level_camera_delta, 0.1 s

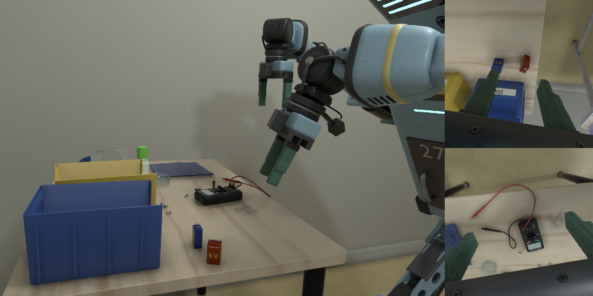R 154 44 1033, 0 100 0, 45 0 -89, 110. L 96 157 621, -40 92 -1, 10 4 -99, 49. Camera 1047, 1 18 98, 100 -4 0

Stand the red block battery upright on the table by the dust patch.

R500500500 L460532486497511514500
